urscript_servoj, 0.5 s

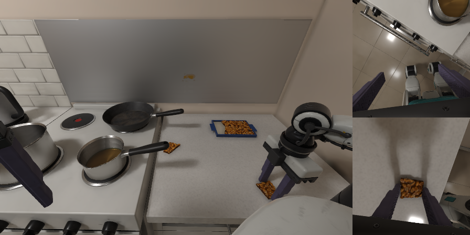R joints 93 132 -91 142 -90 92 133, 156 -454 20, 0 0 -100, -83 56 0, 52. L joints 129 30 -96 105 -54 95 -105, 361 95 228, 0 0 -100, 0 -100 0, 128. Torso joints 323. Base. Head -39 32. Camera 140 -57 445, 66 -54 -53, -63 -78 0
servoj([1.6244, 2.3094, -1.5903, 2.4734, -1.5755, 1.6086, 2.3255]) # right
rq_move(151) # right
servoj([2.2457, 0.5231, -1.6683, 1.8375, -0.9455, 1.6539, -1.8281]) # left
rq_move(0) # left
set_torso([0.323])
set_base([0.000, 0.000, 0.0000])
set_head([-0.6823, 0.5535])

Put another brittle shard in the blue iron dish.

servoj([1.6593, 2.1864, -1.4711, 2.3719, -1.4806, 1.7221, 2.0948]) # right
rq_move(157) # right
set_base([0.000, 0.000, -0.0001])
